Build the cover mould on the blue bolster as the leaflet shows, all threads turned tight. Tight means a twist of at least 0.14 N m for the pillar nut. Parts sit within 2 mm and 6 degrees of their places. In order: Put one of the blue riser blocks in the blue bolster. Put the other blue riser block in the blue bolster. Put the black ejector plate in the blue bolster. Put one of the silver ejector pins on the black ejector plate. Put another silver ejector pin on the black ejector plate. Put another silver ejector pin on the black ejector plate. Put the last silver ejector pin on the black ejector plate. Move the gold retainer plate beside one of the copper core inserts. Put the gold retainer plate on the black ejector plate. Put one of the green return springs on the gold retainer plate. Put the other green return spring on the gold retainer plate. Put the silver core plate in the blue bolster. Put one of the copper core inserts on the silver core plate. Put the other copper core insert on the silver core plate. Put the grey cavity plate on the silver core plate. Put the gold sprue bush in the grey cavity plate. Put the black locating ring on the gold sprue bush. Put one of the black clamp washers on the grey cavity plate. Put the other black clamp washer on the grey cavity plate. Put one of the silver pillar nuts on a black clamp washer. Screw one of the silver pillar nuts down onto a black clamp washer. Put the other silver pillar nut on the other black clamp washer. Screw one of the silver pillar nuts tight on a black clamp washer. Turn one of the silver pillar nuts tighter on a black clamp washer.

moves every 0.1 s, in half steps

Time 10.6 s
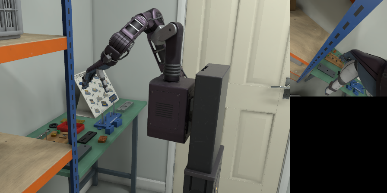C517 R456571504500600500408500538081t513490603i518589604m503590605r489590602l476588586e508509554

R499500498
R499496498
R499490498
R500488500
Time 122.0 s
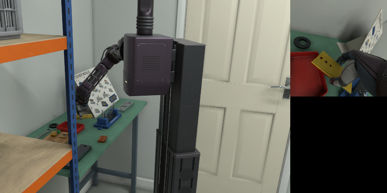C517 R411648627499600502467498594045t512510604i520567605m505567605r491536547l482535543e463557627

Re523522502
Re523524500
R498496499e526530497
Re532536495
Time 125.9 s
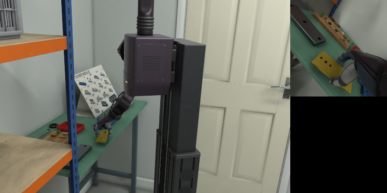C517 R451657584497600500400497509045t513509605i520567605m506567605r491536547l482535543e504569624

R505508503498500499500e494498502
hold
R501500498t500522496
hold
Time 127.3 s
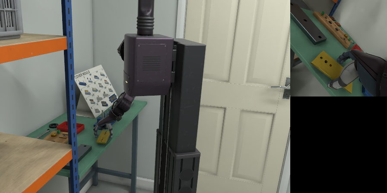C517 R452658585498600499400498509063t513501605i520577606m506577605r491534551l482533547e503569625

Rr500500502l501500501
Rl501499502
Rl501499502
Rr500500502
R499496498l500500501
R499484498
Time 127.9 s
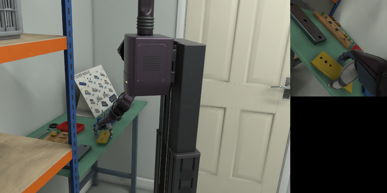C517 R452658585498600499400498509062t512502605i520577606m505577606r491534554l482532549e503569625

R499472498r500500501
R497466497
R499468496
R499480498
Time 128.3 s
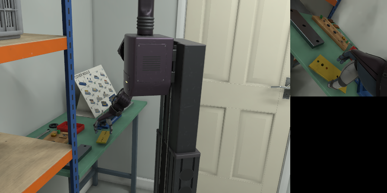C517 R452652585498600499400498509062t512502605i520577606m505577606r491534555l482532550e502563627

hold
hold
hold
B497497496
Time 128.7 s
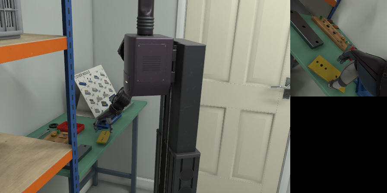C517 R452651585498600499400498509062t512502605i520577606m505577606r491534555l482532550e501563627

B489490484
R500500500 B477480467
B466472453
B460467445
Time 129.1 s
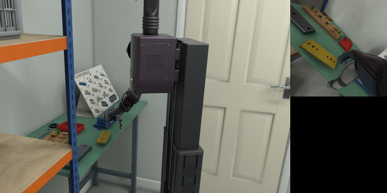C517 R467651603498600500402498520062t512502605i520577606m505577606r491534555l482532550e518562638

B459465442
B461467445
B468474455
B479483470
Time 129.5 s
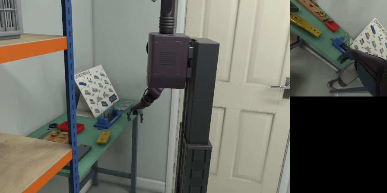C517 R494651626498600499406498534062t512502605i520577606m505576606r491534555l482532550e550563653

B491493487
hold
hold
hold
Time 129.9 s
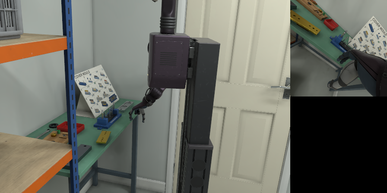C517 R495651626498600500406498535062t512502605i520577606m505576606r491534555l482532550e554563654

hold
hold
hold
hold
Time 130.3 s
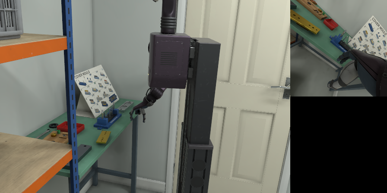C517 R496651627498600500406498535062t512502605i520577606m505576606r491534555l482532550e555563654

hold
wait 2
Rt500499500i500502500m500501500r500499501
Rt500495500i499506500m500504500r500498510l501499504
Rt500491499i498510499m499508500r499507532l501500519
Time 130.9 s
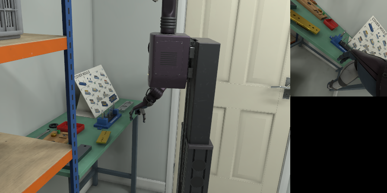C517 R495651627498600500406498535069t512498605i520581606m505579606r492532562l483531553e555563654

Rt500490499i498510499m499511500r497536544l498518537
Rt500493499m499509500r498551534l492547533
Rr499545513l493550516
Rl496536498
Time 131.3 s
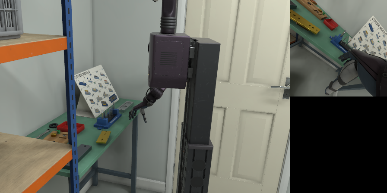C517 R495651627498600500406498535081t512490603i518587605m504589606r489583603l476578590e555563654

Rr500511498l500515494
R497500497t500504501i500496500m500495499r500498499l501497501
R482500482500498500500t500506501i500494501m500500499l501499501
R466500466500494500500t500508502m500497500r500493500l500499501
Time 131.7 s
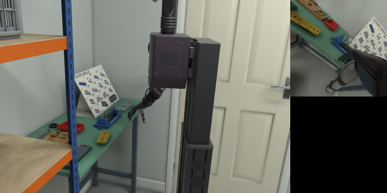C517 R493651624498600500406498534076t512495604i518580607m504587605r489584602l477580590e554564654

R449498450499490498500t500506500i500497499m499494500r500495500l500499500
R437498437499488498500i500499498m499494500r500495500l500498501
R429498431502488499500i500501498m500495500
R429498431502488499500t500501500i500500499m500496500
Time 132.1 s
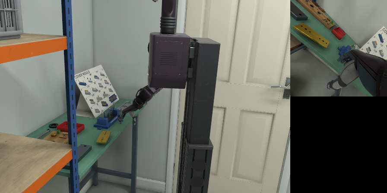C517 R481651613499600500404499527067t513500604i518578606m503581605r489578602l477579590e547578650

R429498431499488498500t500508500i500498500
R429500431498486499500t500501500i500499500m500498500
R429500431500486500500
R430498430500488500500e436558458
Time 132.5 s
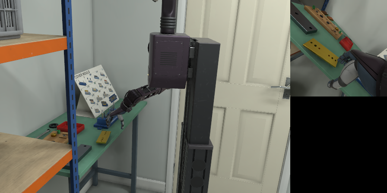C517 R464651596499600500401499516063t512502605i518577605m503578605r489578602l477579590e536593641

R434498435500488500500
R443498443499490498500
R456498456499492498500
R469498469498494501500
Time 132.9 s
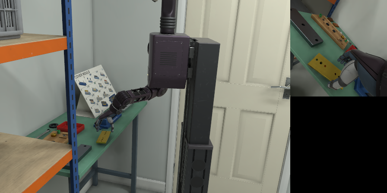C517 R453650585501600500400501509064t512501604i518577605m503578605r489578602l477579590e524603633

R483500484
R494500493
hold
hold
hold
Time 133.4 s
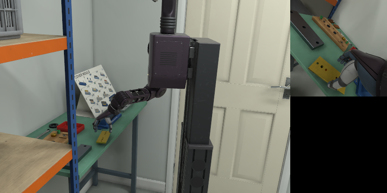C517 R451650584500600499400500509064t512501604i518577605m503578605r489578602l477579590e522604631

R504520501
R508538500
R506540498
R502532499502498501500
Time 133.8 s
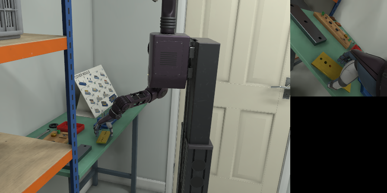C517 R452657584500600500400500508064t512501604i518577605m503578605r489578602l477579590e524604630

R499518498
R499508498500500500500
hold
hold
Rt500506500i500494500m500494500r500494500l500496501
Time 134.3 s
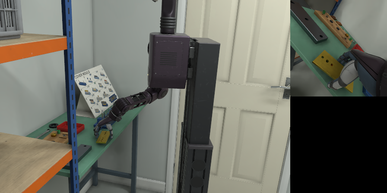C517 R452659584500600500400500508064t512501604i518577605m503578605r489578602l477579590e524605629

Rt500512500i500488500m500488500r500488500l500489501
Rt500512500i500488500m500488500r500488500l500493501
Rt500502500i500499500m500499500r500495500l500495500
Rt500508500i500498500m500501500r500499500
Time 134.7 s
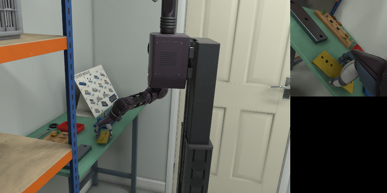C517 R452659584500600500400500508048t513508605i518569606m503569605r489568602l477569592e524605629

Rt501517498i500494499m500499499r500499500
Rt501520497i500491499m500496499r500497500
hold
R499498498t501521496i499486498m500492499r501496499l500496500
hold
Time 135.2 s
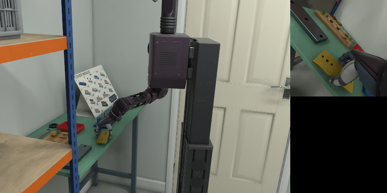C517 R452659584500600500400500508045t513511605i518569605m503569605r489569602l477567592e524605629

Rr501496499
Rt500521496m501494499
R499492498
R500482500
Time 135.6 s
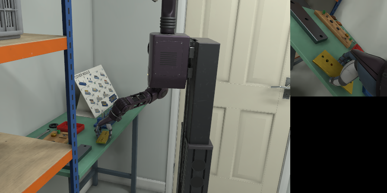C517 R452659584500600500400500508045t514511605i517568605m503568605r490568602l477564592e524605629

R499464513500502500500
R499450527
R497436549500504500500e494460554
R496430568500506500500e496446566
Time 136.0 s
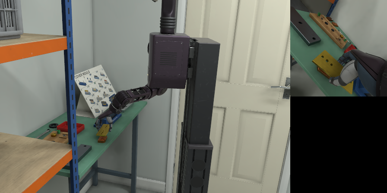C517 R452649591500600500401500510045t514511605i517568605m504568605r490568602l477564592e524600637

R495428578500508500500e499436571
R496430580500508500500e501426570
R496438582500508500500e502416568
R496446588502508499500e504404567
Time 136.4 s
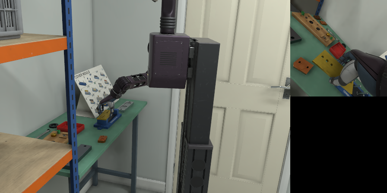C517 R451636606500600500401500515045t514511605i517568605m504568605r490568602l477564592e524584652

R496462595502508499500e507396560
R495476599500508500500t499521496i501487499m500494499r500496500e504388551
R495488601500510500500e499392540
R495496601502510501500e490398530
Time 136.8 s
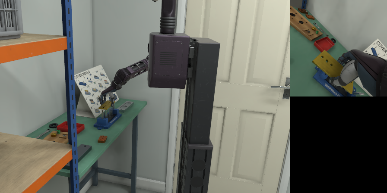C517 R451629631500600499403500522045t513511605i518568606m504568605r490568602l477564592e525561663

R494502591502508501500e490426517
R494508576502506499500e505472505
R497526557502506499500e506504498
R498542538
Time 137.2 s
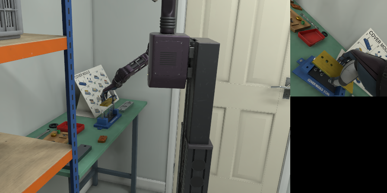C517 R450632648500600500404500527045t513511605i518568606m504568605r490568602l477564592e525552665

R499544517
R499538504
R500520500
R499504498
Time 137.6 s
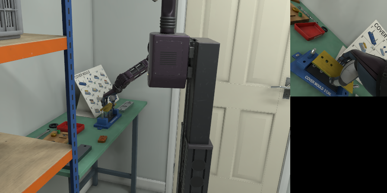C517 R449641651500600500404500528045t512511605i518568606m504568605r490568602l477564592e526560663

hold
hold
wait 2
R501496498
hold
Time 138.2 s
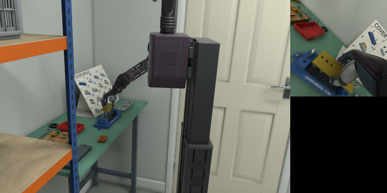C517 R450641651500600501404500528045t512511605i518568606m504568605r490568602l477564592e526560663

R501496496
Rt501522496i499488498
hold
hold
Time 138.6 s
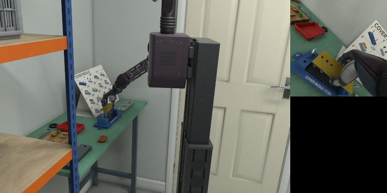C517 R450641651500600501404500528045t513511605i518568605m503568605r490568602l477564592e526560663

R500502500498500501500
R500506500496498501500
R500506500
R499506498
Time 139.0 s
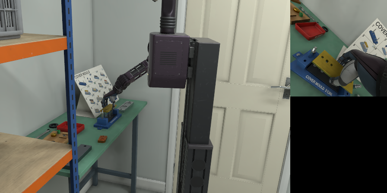C517 R450642651500600499404500527045t513511605i518568605m503568605r490568602l477564592e526561663

R499508496
R499510498
R499512498
R499512498
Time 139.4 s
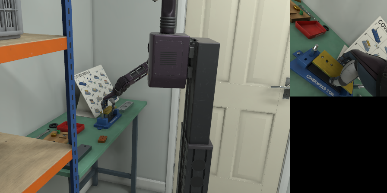C517 R449645651499600499404500527045t513511605i518568605m503568605r490568602l477564592e527564661

R501512498
R501512498
R499512498
R499514498
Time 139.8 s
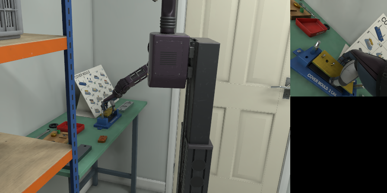C517 R449649651500600499404500527045t513511605i518568605m503568605r490568602l477564592e527568660

R501512498
R499512498
R499518498
R501524498
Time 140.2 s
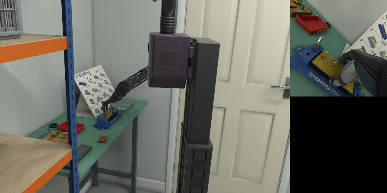C517 R449652651500600499404500527045t513511605i518568605m503568605r490568602l477564592e527572659

R501522498
R501516498
hold
R501500498
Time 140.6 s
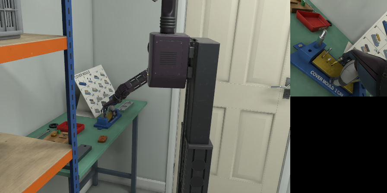C517 R449657651499600499404500527045t512511605i518568605m503568605r490568602l477564592e527575657

R501498498
hold
R501500498t501516498i500491499m500495500r499497500
Rt500506500i500497500m500498500r500499500
Rt500499500i500501500m500501500r500501500l500501500
Rt500497500i500503500m500503500r501503500l500504500
Rt500495500i500505500m500505500r500505500l500506500
Rt500491500i500508500m500508500r500508500l500512499
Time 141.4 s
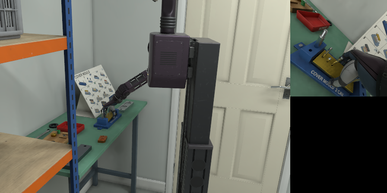C517 R450657651500600499404500527054t512506605i518573606m503573606r490573602l477569592e527575657

Rt500494500i500505500m500505500r500506500
Rr500503500
Rl500502500
hold
hold
